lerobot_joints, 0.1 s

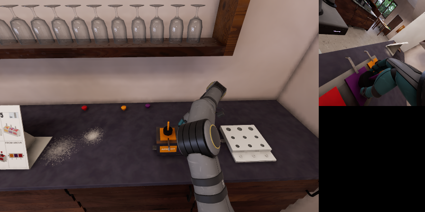R joints 158 -45 125 75 62 104 -135, 492 1 142, 1 0 -100, -23 97 -1, 44, tips 13 11 104, 18 68 105, 3 67 106. Torso joints 577. Base. Camera 26 155 661, 78 -3 -63, -4 -100 0
{"j1.pos": 157.8, "j2.pos": -45.2, "j3.pos": 124.5, "j4.pos": 75.1, "j5.pos": 62.5, "j6.pos": 104.4, "j7.pos": -135.1, "grip.pos": 54, "thumb_x.pos": 12.7, "thumb_y.pos": 11.2, "thumb_z.pos": 104.5, "index_x.pos": 18.2, "index_y.pos": 67.6, "index_z.pos": 105.5, "middle_x.pos": 3.5, "middle_y.pos": 67.3, "middle_z.pos": 105.7, "t1.pos": 576.9, "forward.pos": 0.0, "left.pos": 0.0, "turn_left.pos": 0.0}

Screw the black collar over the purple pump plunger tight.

{"j1.pos": 161.1, "j2.pos": -49.5, "j3.pos": 127.2, "j4.pos": 66.3, "j5.pos": 58.9, "j6.pos": 111.8, "j7.pos": -144.1, "grip.pos": 44, "thumb_x.pos": 12.7, "thumb_y.pos": 15.3, "thumb_z.pos": 104.5, "index_x.pos": 18.2, "index_y.pos": 62.6, "index_z.pos": 105.4, "middle_x.pos": 3.5, "middle_y.pos": 61.3, "middle_z.pos": 105.7, "t1.pos": 577.0, "forward.pos": 0.0, "left.pos": -0.1, "turn_left.pos": 0.0}
